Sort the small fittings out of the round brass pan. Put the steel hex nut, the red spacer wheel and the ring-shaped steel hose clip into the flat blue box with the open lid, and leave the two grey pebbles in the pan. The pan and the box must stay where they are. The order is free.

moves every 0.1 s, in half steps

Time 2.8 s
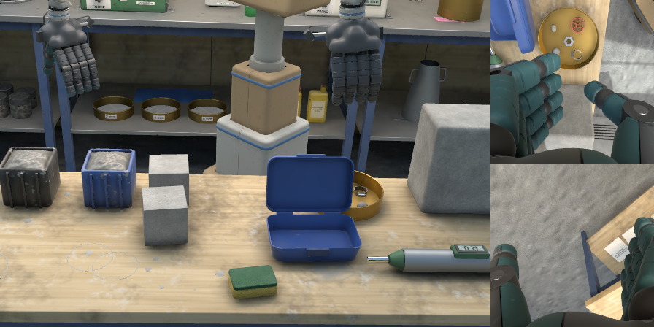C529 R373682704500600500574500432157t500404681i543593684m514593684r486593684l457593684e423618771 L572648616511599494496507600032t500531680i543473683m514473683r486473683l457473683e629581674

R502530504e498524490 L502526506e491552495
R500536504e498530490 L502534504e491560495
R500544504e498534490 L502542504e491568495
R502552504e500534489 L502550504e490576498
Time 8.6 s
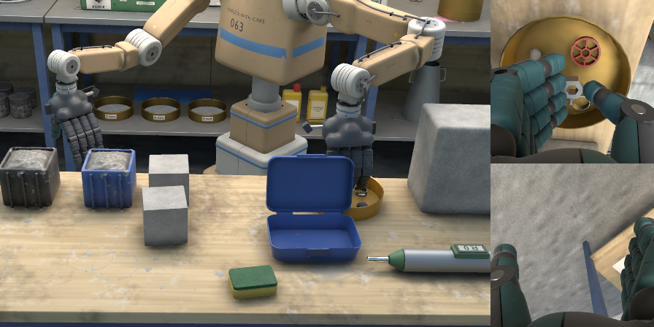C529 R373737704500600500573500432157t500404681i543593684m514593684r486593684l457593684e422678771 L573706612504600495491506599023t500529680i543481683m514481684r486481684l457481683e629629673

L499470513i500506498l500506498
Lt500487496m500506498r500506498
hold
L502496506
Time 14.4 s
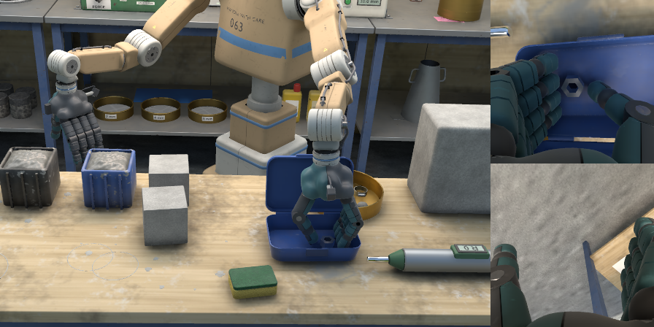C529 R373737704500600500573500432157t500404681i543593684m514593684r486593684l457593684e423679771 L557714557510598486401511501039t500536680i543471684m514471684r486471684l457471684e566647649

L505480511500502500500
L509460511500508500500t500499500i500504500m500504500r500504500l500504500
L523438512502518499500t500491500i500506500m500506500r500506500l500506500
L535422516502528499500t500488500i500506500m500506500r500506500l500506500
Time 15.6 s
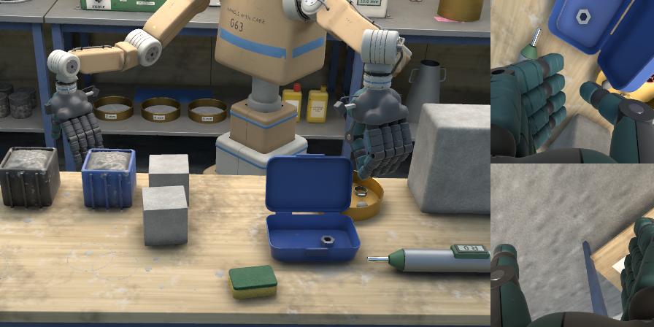C529 R373737704500600500573500432157t500404681i543593684m514593684r486593684l457593684e422678771 L580671571504599486453514587021t500525679i543478683m514478683r486478683l457478683e602634655

L517464575512586486500t500499500i500501500m500501500r500501500l500501500
L509476577514584487500t500494498i500503499m500503499r500503499l500503499
L500486576516584487500t500500501i500499500m500499500r500499500l500499500
L496492578518584486500t500501501
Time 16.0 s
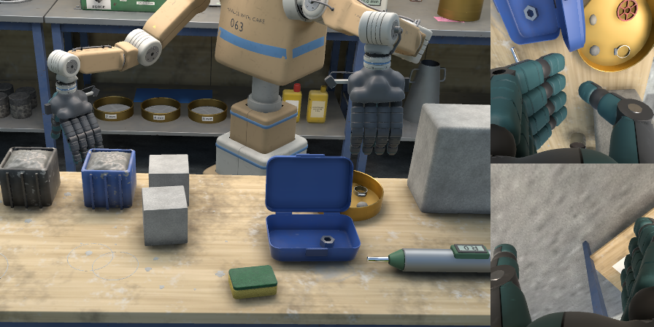C529 R373737704500600500573500432157t500404681i543593684m514593684r486593684l457593684e422678771 L582666585507599490509509599018t500523679i543480683m514480683r486480683l457480683e616626662

L492502577520584487500i500498501m500498501r500498501l500498501
L492512577520584487500
L491524576521584489500
L493536575524584490500t500501500
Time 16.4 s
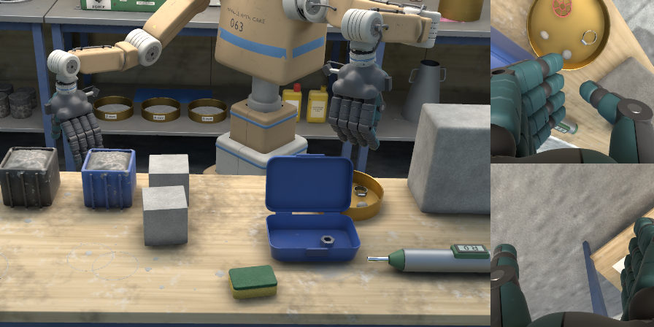C529 R373737704500600500574500432157t500404681i543593684m514593684r486593684l457593684e422678771 L580669603515599498572491568021t500524680i543478684m514478684r486478684l457478684e622619668

L498556566524582490500
L505574557520578491500
L511586541515566496500
L519586529511550500500
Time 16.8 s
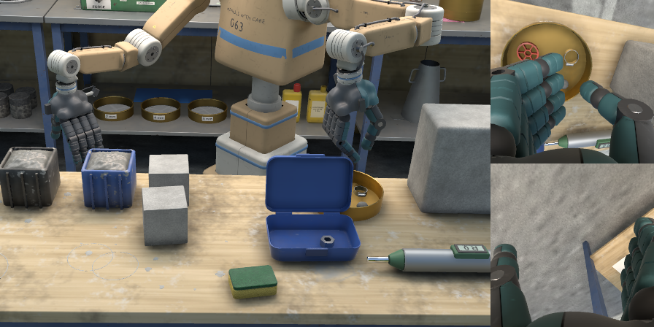C529 R373737704500600500574500432157t500404681i543593684m514593684r486593684l457593684e423678771 L580685614522597501596478516022t500525680i543478684m514478684r486478684l457478684e626619671

L523574518505534502500
L523558514503522501500
L517542508500512500500
L509530507498506501500
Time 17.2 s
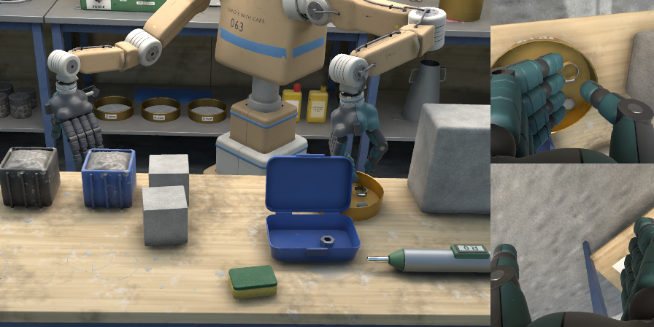C529 R373737704500600500573500432157t500404681i543593684m514593684r486593684l457593684e422678771 L584700616522598500597478496022t500525680i543478684m514478684r486478684l457478684e629623673

L507514506
hold
hold
hold
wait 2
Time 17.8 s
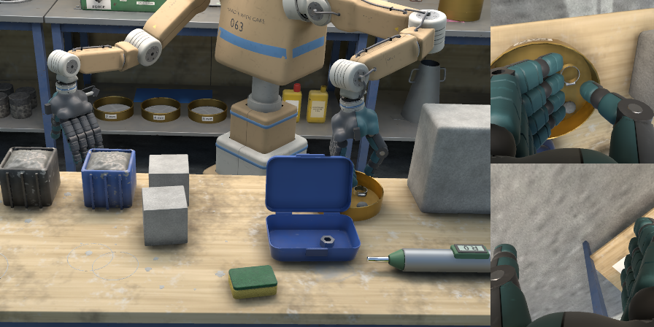C529 R373737704500600500574500432157t500404681i543593684m514593684r486593684l457593684e422678771 L584703616522598499597478495022t500525680i543478684m514478684r486478684l457478684e629624674

L504490509
hold
hold
hold
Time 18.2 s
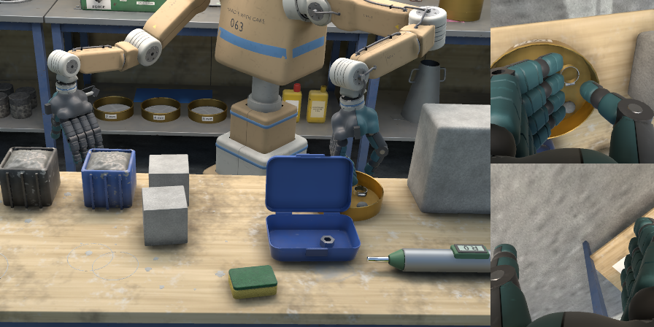C529 R373737704500600500574500432157t500404681i543593684m514593684r486593684l457593684e422678771 L584702616522598499597478495022t500525680i543478684m514478684r486478684l457478684e629622674

L506510504499502503500
L508524503500502504500
L508530503500500504500
L505528502
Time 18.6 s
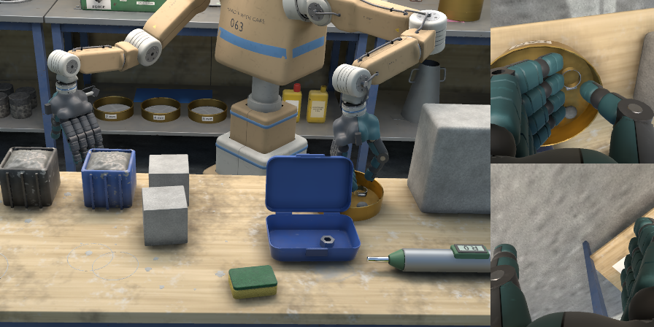C529 R373737704500600500573500432157t500404681i543593684m514593684r486593684l457593684e422678771 L585706616520598499598480495022t500525680i543478684m514478684r486478684l457478684e630626674

L503524503499500503500
L502520504
L502514504
L502510504t500497500i500503500m500503500r500503500l500503500
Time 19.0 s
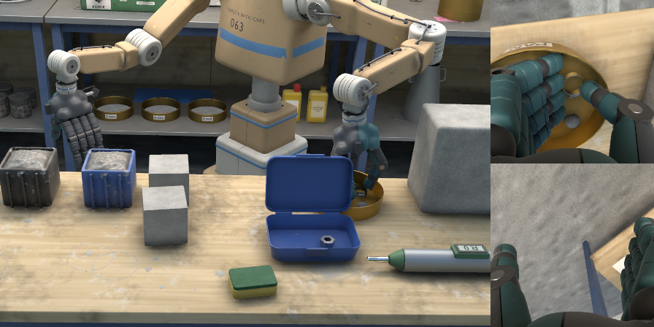C529 R373737704500600500574500432157t500404681i543593684m514593684r486593684l457593684e422678771 L585713616518598499598482495022t500525680i543478684m514478684r486478684l457478684e631633675

L502504504t500495500i500506500m500506500r500506500l500506500
L502500506
Lt500495500i500506500m500502500r500502500l500506500
Lt500495500i500506500m500500499r500500499l500506500
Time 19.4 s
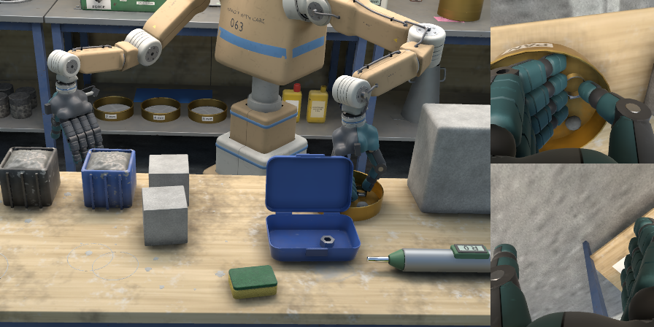C529 R373738704500600500573500432157t500404681i543593684m514593684r486593684l457593684e422678771 L585714616519598499598481495014t500522680i543482684m514482684r486482684l457482684e631635675

Lt500495500i500506500l500506500
Lt500501500l500506500
Li500506500
hold
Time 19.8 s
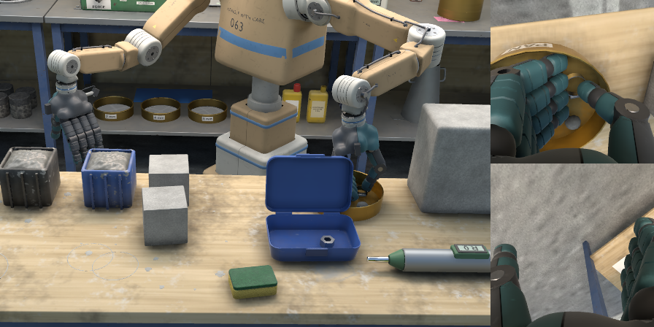C529 R373737704500600500573500432157t500404681i543593684m514593684r486593684l457593684e423678771 L585714616519598499598481495012t500522681i543484684m514484684r486484684l457484684e631635675

hold
Li500506500l500506500
Li500501500m500501500r500501500l500501500
Lt500491496i500504498m500504498r500504498l500505498
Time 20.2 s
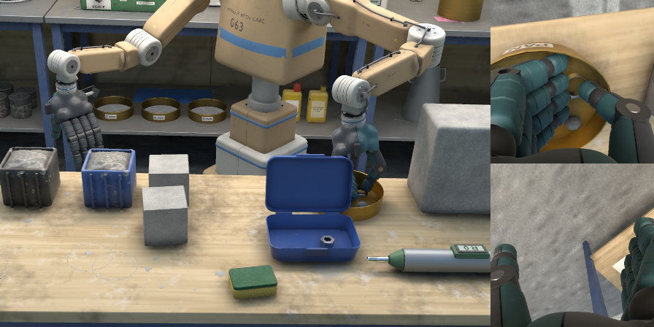C529 R373737704500600500573500432157t500404681i543593684m514593684r486593684l457593684e423678771 L585714616519598499598481495012t500522680i543484684m514484684r486484684l457484684e631635675

Lt500481492i500508497m500508497r500508497l500509497
Lt500474488i500512495m500512495r500512495l500512495
L502496504m500511496r500511496
L502490504
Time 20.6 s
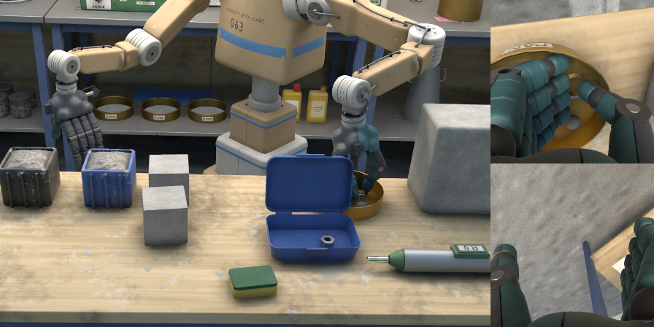C529 R373737704500600500574500432157t500404681i543593684m514593684r486593684l457593684e423678771 L585714616519598499598481495010t500522680i543486683m514486683r486486683l457486683e631635675

L502484504500500500500i500510496l500510496
L500476504499500498500
L498468505499500498500
L498460505501500497500
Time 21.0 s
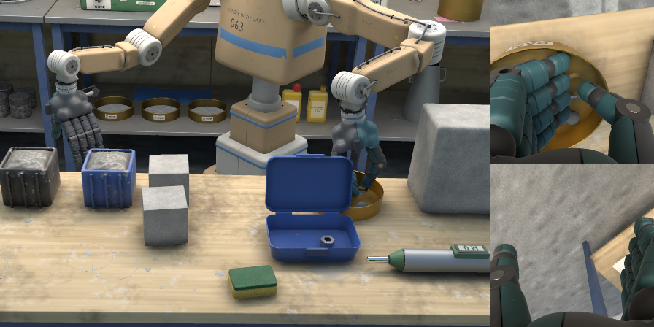C529 R373737704500600500574500432157t500404681i543593684m514593684r486593684l457593684e422678771 L584710616520598499598480495010t500522680i543486683m514486683r486486683l457486683e630631675

L497456503500500496500
L497458503
L500472504499500498500t500482492i500507498m500507498r500507498l500507498
L502486506
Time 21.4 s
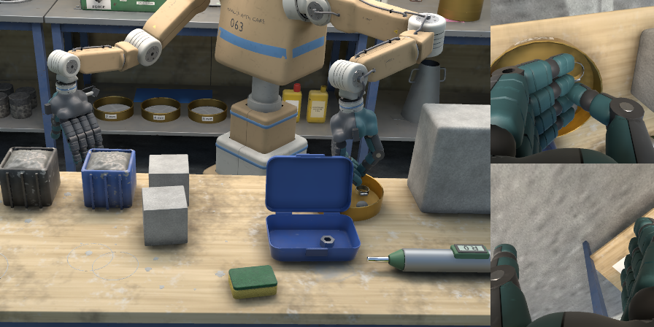C529 R373737704500600500573500432157t500404681i543593684m514593684r486593684l457593684e422678771 L583703616522598499597478495000t500507674i543492681m514492681r486492681l457492681e629626673

Lt500507506i500499503m500499503r500499503l500499503
Li500499503m500500503r500500503l500499503
Lt500505505i500501502l500501502
Lt500506502i500495500m500495500r500495500l500495500
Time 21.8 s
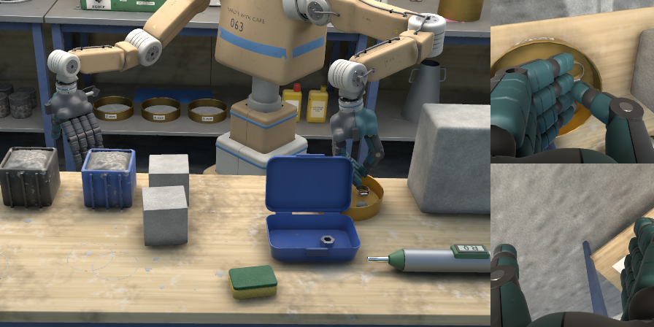C529 R373737704500600500574500432157t500404681i543593684m514593684r486593684l457593684e422678771 L583703616522598499597478495000t500512679i543492684m514492684r486492684l457492684e629627673

L501502506499498503500t500510501i500489500m500489500r500489500l500489500
L499510507500496504500t500512501i500487500m500487500r500487500l500487500
L499514507499494507500
L498514505498492510500t500506500
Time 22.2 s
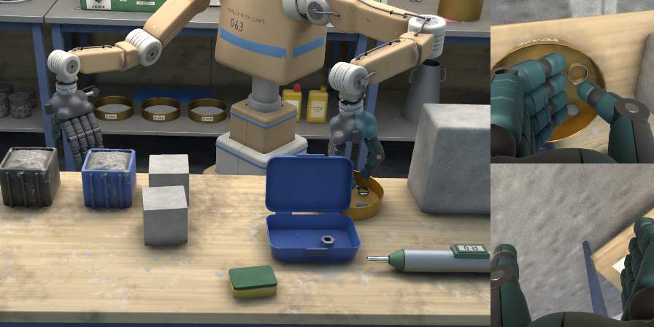C529 R373737704500600500574500432157t500404681i543593684m514593684r486593684l457593684e422678771 L583705616519598500598481497017t500522681i543480684m514480684r486480684l457480684e630627674

L496512506498492512500
L496512506499492513500
L498512505499492513500
L500514504498494512500
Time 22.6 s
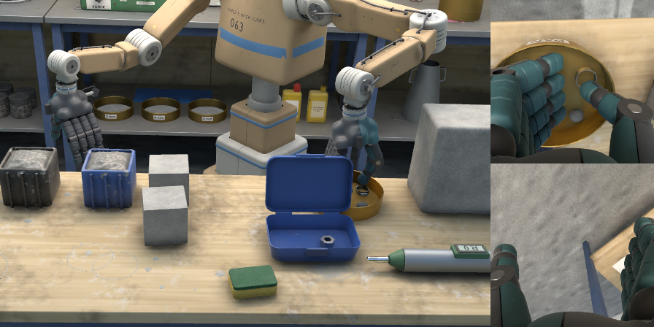C529 R373737704500600500574500432157t500404681i543593684m514593684r486593684l457593684e422678771 L581709616511599500599489503021t500525680i543478684m514478684r486478684l457478684e631624675

L500514504499498509500
L502514506
L502512506499500503500
L502508504
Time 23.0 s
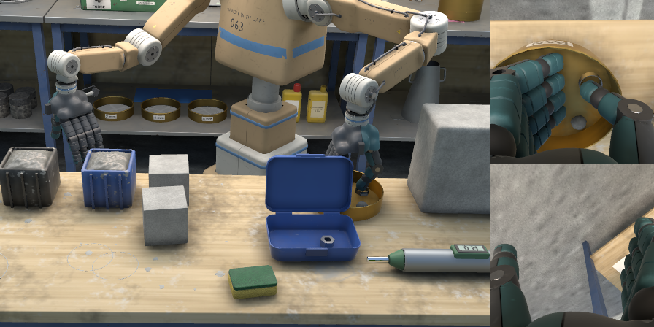C529 R373737704500600500574500432157t500404681i543593684m514593684r486593684l457593684e422678771 L581714616506600500600494505021t500525680i543478684m514478684r486478684l457478684e632626676

L499500503
L496496500
L492496497i500499500
L491496495m500499500
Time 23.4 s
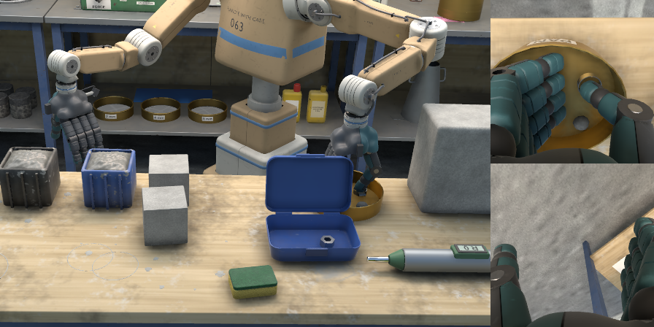C529 R373737704500600500573500432157t500404681i543593684m514593684r486593684l457593684e422678771 L580714615506600500600494505021t500525680i543479684m514479684r486479684l457479684e631631675

L491496495
L493496499
L499484503499500498500
L503470503498500496500
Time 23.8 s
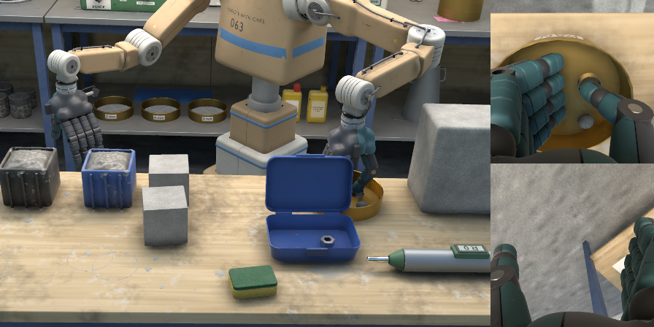C529 R373737704500600500574500432157t500404681i543593684m514593684r486593684l457593684e422678771 L578714614506600500600494505021t500525680i543478684m514478684r486478684l457478684e630635675

L516458506500502489500
L529456512500504480500
L531460511500504480500
L524466509500504485500
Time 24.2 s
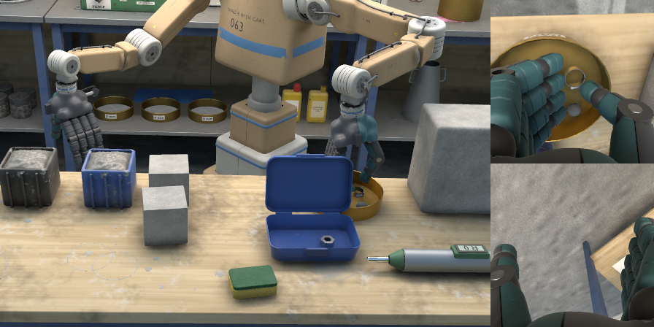C529 R373737704500600500573500432157t500404681i543593684m514593684r486593684l457593684e422678771 L582707615516599500599484503021t500525680i543478684m514478684r486478684l457478684e629628674

L514478507
hold
hold
hold
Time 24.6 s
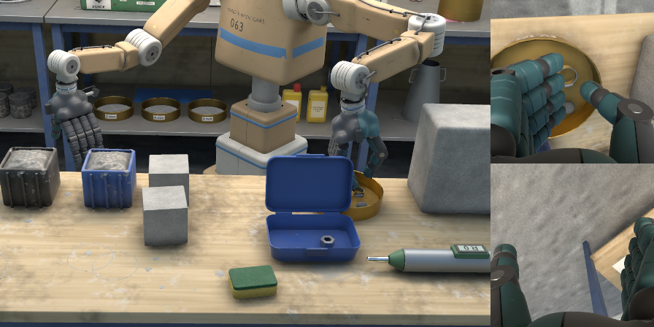C529 R373737704500600500573500432157t500404681i543593684m514593684r486593684l457593684e422678771 L584704615520598500598480501021t500525680i543478684m514478684r486478684l457478684e629627673

L500508504500494500500
L496520502501490502500
L496526502499490503500
L499524503499492503500
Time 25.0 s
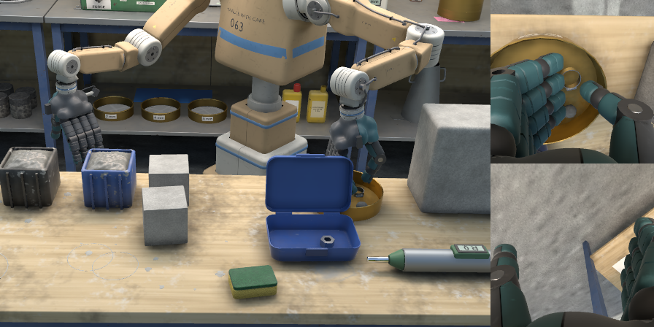C529 R373738704500600500574500432157t500404681i543593684m514593684r486593684l457593684e422678771 L583708615519598501598481507021t500525680i543478684m514478684r486478684l457478684e629635673

L500522504
L500518504
L502512504
L502508504
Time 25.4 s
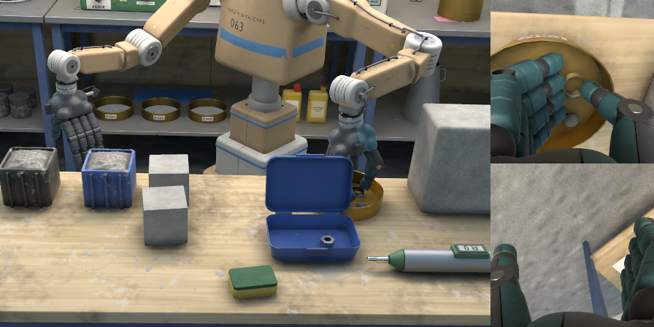C529 R373737704500600500574500432157t500404681i543593684m514593684r486593684l457593684e422678771 L583713615519598502598481508021t500525680i543478684m514478684r486478684l457478684e628641674

L502504504
L502500504
hold
hold
Lt500497500i500503500m500503500r500503500l500503500
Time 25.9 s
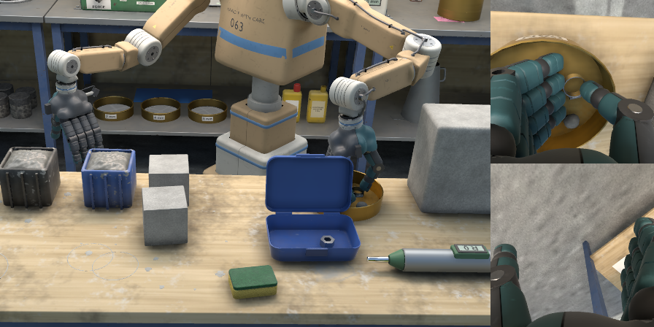C529 R373737704500600500573500432157t500404681i543593684m514593684r486593684l457593684e422678771 L583714615519598502598481508021t500525680i543478683m514478683r486478683l457478684e628642674

Lt500495500i500505500m500505500r500505500l500505500
Li500505500m500505500r500505500l500505500
L502500504t500495500i500505500m500505500r500499500l500505500
Lt500495500i500505500m500505500r500498500l500505500
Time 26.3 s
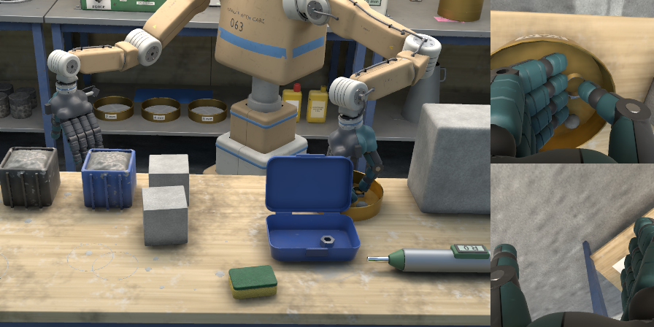C529 R373737704500600500573500432157t500404681i543593684m514593684r486593684l457593684e423678771 L583714614519598502598481508013t500522680i543483684m514483684r486483684l457483684e628642674

Lt500501500i500505500m500502500l500505500
Lt500501500i500506500m500501500l500506500
hold
Li500506500l500506500
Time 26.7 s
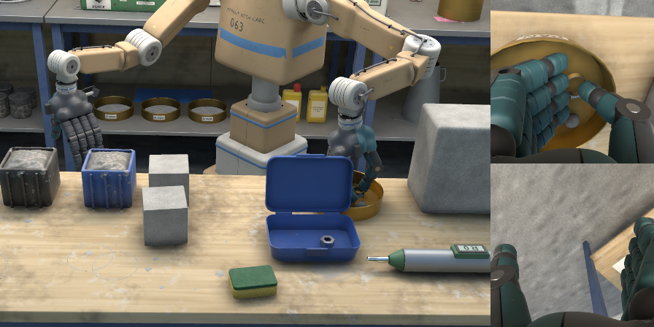C529 R373738704500600500573500432157t500404681i543593684m514593684r486593684l457593684e423678771 L582714614519598502598481508013t500522680i543484684m514484684r486484684l457484684e628642674

hold
Li500506499l500506499
Lm500499499
Li500506499l500506499
hold
Lt500495498i500503499m500503499r500503499l500503499
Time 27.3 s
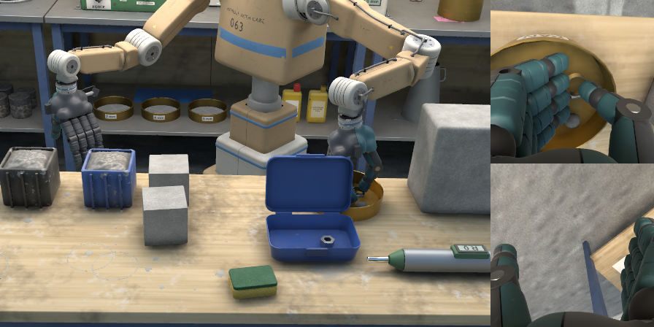C529 R373737704500600500573500432157t500404681i543593684m514593684r486593684l457593684e423678771 L582714614519598502598481508012t500523680i543485684m514485684r486485684l457485684e628642674

Lt500485494i500507497m500507497r500507497l500507497
Lt500477490i500511496m500511496r500511496l500511496
Lt500474488i500512495m500512495r500512495l500512495
Lm500511496r500511496
